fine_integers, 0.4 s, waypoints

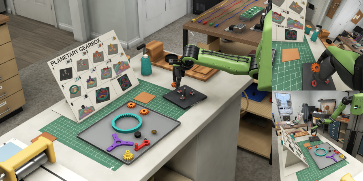R 482 -415 91, 13 6 -99, 40 -92 0, 18, tips 15 24 124, 16 68 125, 6 45 63, -10 43 56. Base. Camera 149 1209 1060, 26 -81 -52, -96 -27 -6
48159,-41474,9140,-30362,-6289,-2185,1816,1475,2355,12388,1556,6820,12504,641,4522,6254,-993,4292,5568,0,0,0

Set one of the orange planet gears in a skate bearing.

47427,-45838,6865,-30862,-4334,-2112,276,1604,4135,11961,1702,5043,12001,644,4443,6307,-991,4296,5560,0,0,-1
